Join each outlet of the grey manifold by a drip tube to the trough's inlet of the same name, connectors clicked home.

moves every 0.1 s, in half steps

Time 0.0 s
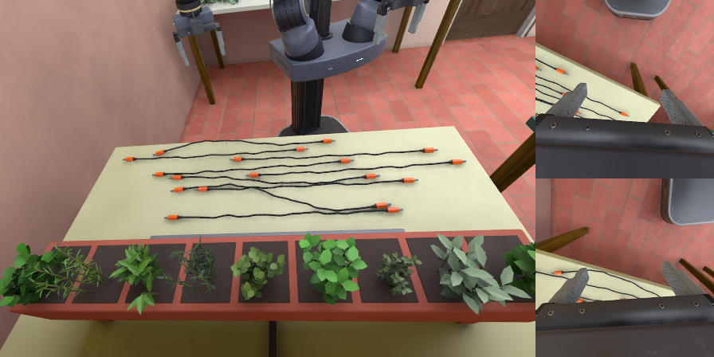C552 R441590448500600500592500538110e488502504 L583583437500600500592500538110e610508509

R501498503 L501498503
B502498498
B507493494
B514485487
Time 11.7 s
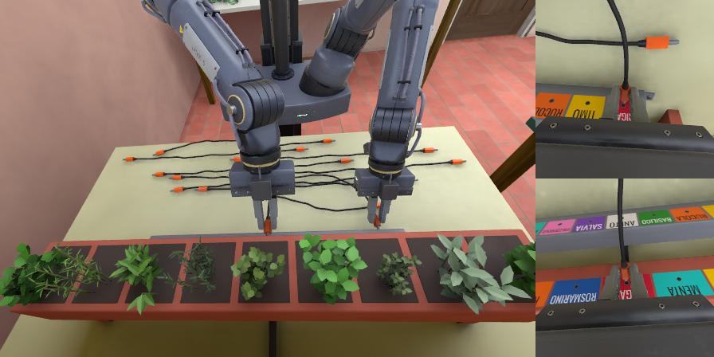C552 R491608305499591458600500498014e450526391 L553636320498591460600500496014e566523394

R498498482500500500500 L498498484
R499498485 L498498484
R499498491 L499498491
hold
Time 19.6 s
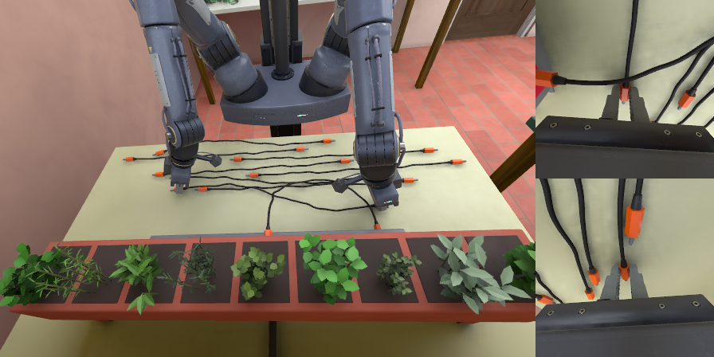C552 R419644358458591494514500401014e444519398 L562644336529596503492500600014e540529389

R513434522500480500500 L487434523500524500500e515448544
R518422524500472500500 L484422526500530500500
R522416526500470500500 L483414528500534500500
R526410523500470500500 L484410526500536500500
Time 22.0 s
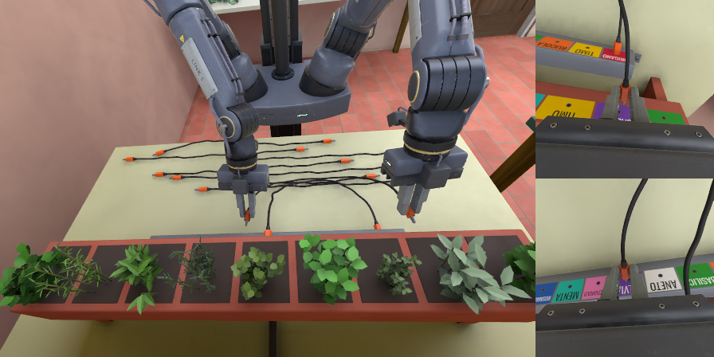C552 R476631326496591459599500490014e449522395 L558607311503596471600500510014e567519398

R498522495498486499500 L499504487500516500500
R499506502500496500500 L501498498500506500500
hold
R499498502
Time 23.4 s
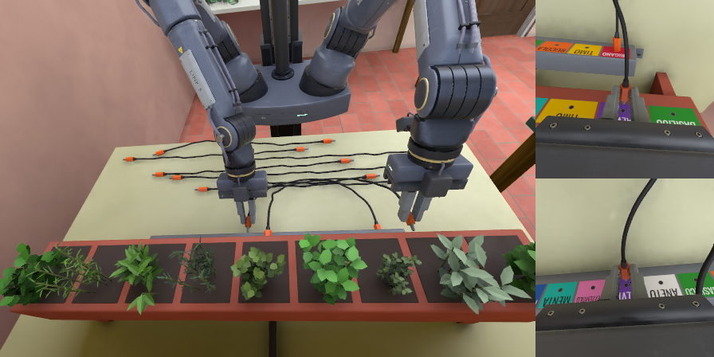C552 R476635323500591458600500499014e448524393 L558609307499596471600500498014e568521396

R499500480 L500498478500504500500
R499500480 L502498479
R498498482 L500498483
R500498483 L499496485
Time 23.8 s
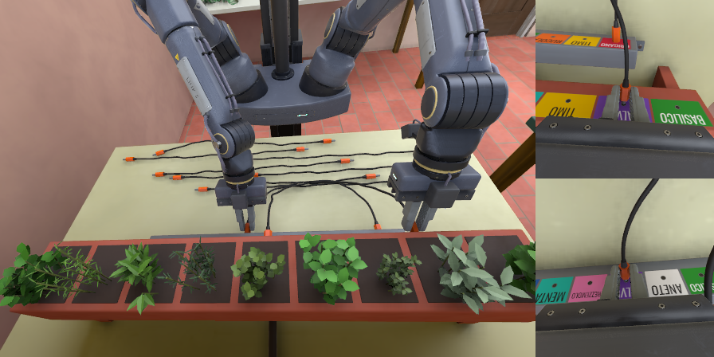C552 R475636319500591459600500499014e447526391 L558608302499596472600500496014e568525393

R501498487 L499496487
hold
R500498494
hold
hold
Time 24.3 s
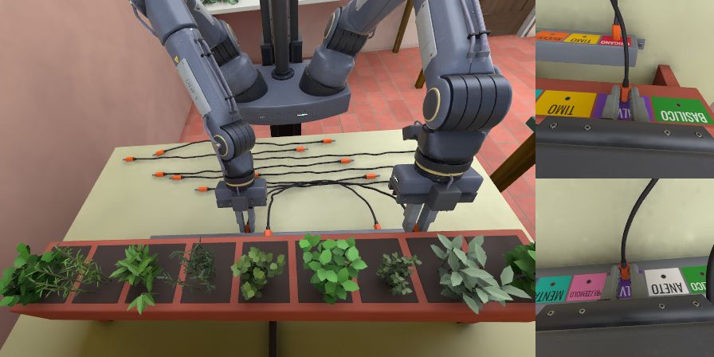C552 R476636318500591459600500499014e446528390 L558608301499596472600500496014e567526391

R498496482494500500500 L498498484494500500500
R499494470492500499500 L498496471491500501500
R499494463490500498500 L498494467491500501500
R498492456487500499500 L498494461487500499500
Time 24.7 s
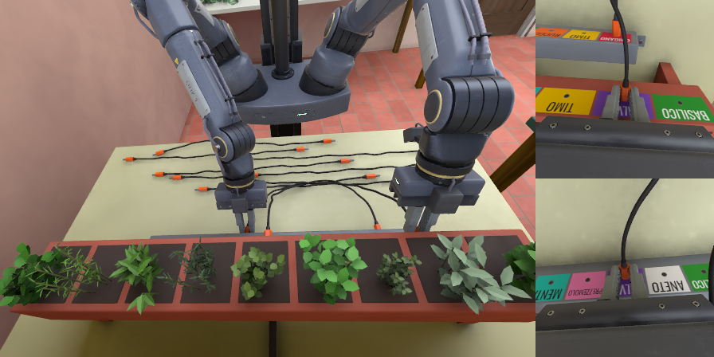C552 R475636317500591459600500499014e446529389 L558608300499596471600500496014e567528390

R499492459 L497494463
R498492465
hold
hold
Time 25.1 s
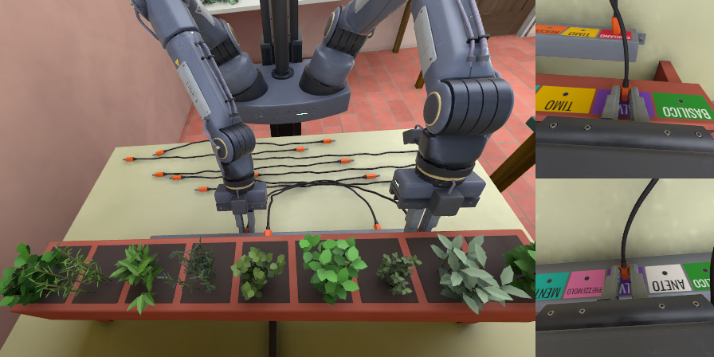C552 R475636316499591458600500499014e447529388 L558608299499596471600500497014e566529389

R501494487496500499500 L500496489496502500500
R502498507503500499500 L501498509502502501500
R500498511503500499500 L500500511504502500500
L500500511
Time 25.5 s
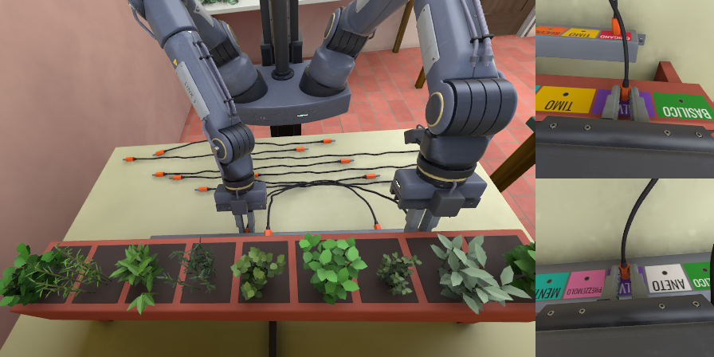C552 R475636316500591459600500499014e446528389 L558608299499596472600500496014e567527390

hold
R499498508502500501500
hold
hold
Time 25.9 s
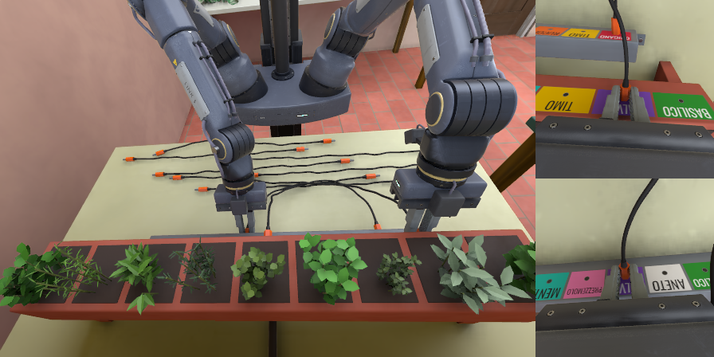C552 R475636316500591459600500499014e446528389 L558608299499596472600500496014e567527390

R500498506502500501510 L500500506502500501510
R499498502 L499500504
hold
hold
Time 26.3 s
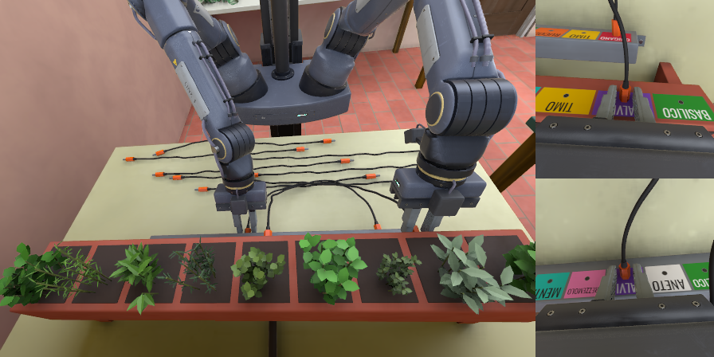C552 R475636316500591459600500499024e446528389 L558609300499596473600500496024e567527390

hold
L500498500
hold
hold
hold
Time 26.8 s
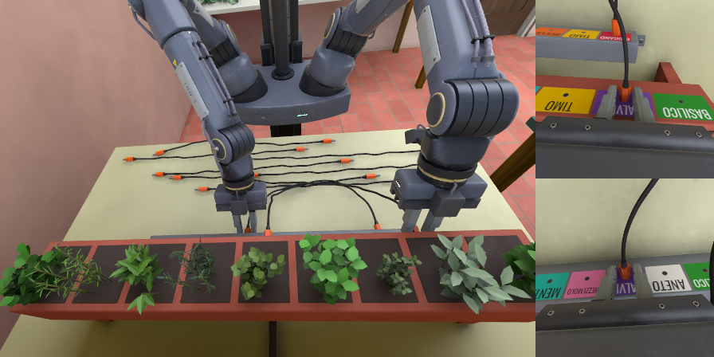C552 R475636316500592460600500499024e446529389 L558609299499596473600500496024e567528390

hold
hold
L500496504
hold
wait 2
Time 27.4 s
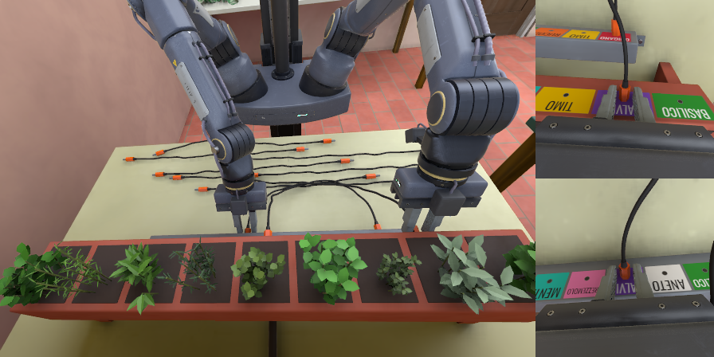C552 R475636316500592460600500499024e446528389 L558608299499596473600500496024e567527390

R501476515500504500500 L500490511500496500500
R501454530500510500500e494470528 L500480522498490499500
R500442534498520499500 L501474526496478499500
R496438533500530500500 L501474526498468499500
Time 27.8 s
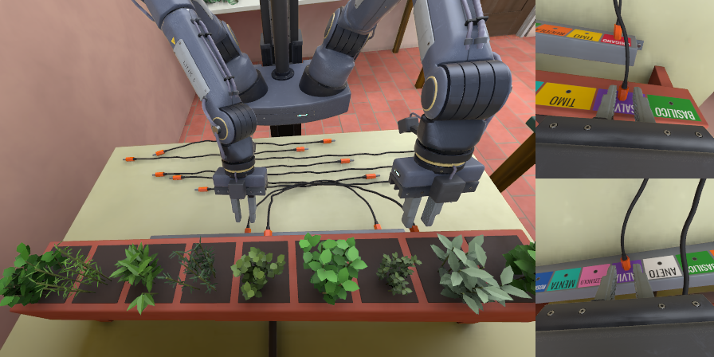C552 R475626321495591460599500488024e446522395 L559604303503596472600500508024e566523394

R493438536500536500500 L504478527497464501500
R489442541500538500500 L510482536496462500500
R480450546500536500500 L516490547496462499500
R471460547500536500500 L520498553497464497500
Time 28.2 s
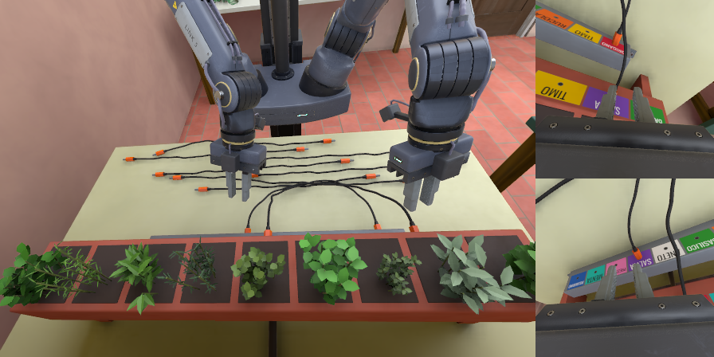C552 R472614330485591462592499461024e448514404 L561602312511595471593500536024e563517400

R463474546500538500500 L524510559496462499500
R459488544499538502500 L530518561496462499500
R458502542499536502500 L533524560497462497500
R458510537500536500500 L531528557497462497500
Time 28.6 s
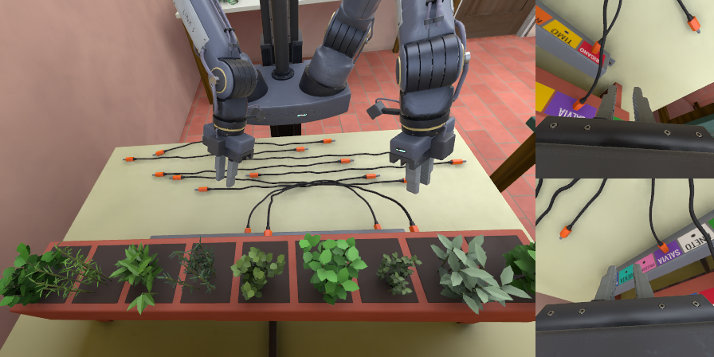C552 R463613339474591467578500437024e448510411 L568606324521594473580500561024e560511407

R457516533500536500500 L530530555498462499500
R455520532500538500500 L532534555499462497500
R458522531500536500500 L530532555497464497500
R457524533502536501500 L530534555497464497500
